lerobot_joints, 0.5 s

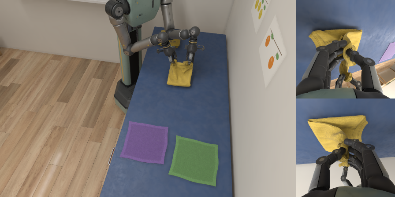R joints 6 -6 -29 123 14 -109 -114, 465 4 922, 28 29 -92, -66 75 4, 3, tips 0 -8 142, 23 5 144, 0 12 147, -23 7 145. L joints 19 -4 -17 110 37 -114 116, 557 90 923, 24 -29 -92, 60 -70 38, 3, tips 0 9 143, 23 -5 145, 0 -12 146, -23 -5 145. Torso joints 748. Base. Camera 1380 -1001 2071, -50 41 -77, 63 78 0
{"right_j1.pos": 6.1, "right_j2.pos": -6.3, "right_j3.pos": -29.1, "right_j4.pos": 123.1, "right_j5.pos": 13.7, "right_j6.pos": -109.2, "right_j7.pos": -114.2, "right_grip.pos": 2, "right_thumb_x.pos": 0.0, "right_thumb_y.pos": -8.3, "right_thumb_z.pos": 142.4, "right_index_x.pos": 23.0, "right_index_y.pos": 5.0, "right_index_z.pos": 144.4, "right_middle_x.pos": 0.0, "right_middle_y.pos": 12.3, "right_middle_z.pos": 146.5, "right_ring_x.pos": -23.0, "right_ring_y.pos": 6.8, "right_ring_z.pos": 144.6, "left_j1.pos": 19.1, "left_j2.pos": -3.6, "left_j3.pos": -16.8, "left_j4.pos": 109.7, "left_j5.pos": 36.7, "left_j6.pos": -114.0, "left_j7.pos": 116.2, "left_grip.pos": 2, "left_thumb_x.pos": 0.0, "left_thumb_y.pos": 8.5, "left_thumb_z.pos": 142.8, "left_index_x.pos": 23.0, "left_index_y.pos": -5.5, "left_index_z.pos": 144.7, "left_middle_x.pos": 0.0, "left_middle_y.pos": -11.7, "left_middle_z.pos": 146.4, "left_ring_x.pos": -23.0, "left_ring_y.pos": -5.4, "left_ring_z.pos": 144.7, "t1.pos": 748.1, "forward.pos": 0.0, "left.pos": 0.0, "turn_left.pos": 0.0}

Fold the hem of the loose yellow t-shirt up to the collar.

{"right_j1.pos": 5.6, "right_j2.pos": -5.7, "right_j3.pos": -30.9, "right_j4.pos": 121.9, "right_j5.pos": 13.4, "right_j6.pos": -108.6, "right_j7.pos": -112.2, "right_grip.pos": 0, "right_thumb_x.pos": 0.0, "right_thumb_y.pos": -2.3, "right_thumb_z.pos": 139.6, "right_index_x.pos": 23.0, "right_index_y.pos": 5.0, "right_index_z.pos": 144.1, "right_middle_x.pos": 0.0, "right_middle_y.pos": 5.0, "right_middle_z.pos": 143.8, "right_ring_x.pos": -23.0, "right_ring_y.pos": 5.2, "right_ring_z.pos": 143.8, "left_j1.pos": 16.8, "left_j2.pos": -3.5, "left_j3.pos": -15.8, "left_j4.pos": 110.7, "left_j5.pos": 37.0, "left_j6.pos": -113.0, "left_j7.pos": 114.6, "left_grip.pos": 0, "left_thumb_x.pos": 0.0, "left_thumb_y.pos": 1.3, "left_thumb_z.pos": 139.6, "left_index_x.pos": 23.0, "left_index_y.pos": -3.6, "left_index_z.pos": 143.9, "left_middle_x.pos": 0.0, "left_middle_y.pos": -4.2, "left_middle_z.pos": 143.9, "left_ring_x.pos": -23.0, "left_ring_y.pos": -5.4, "left_ring_z.pos": 144.0, "t1.pos": 748.1, "forward.pos": 0.1, "left.pos": -0.1, "turn_left.pos": 0.0}
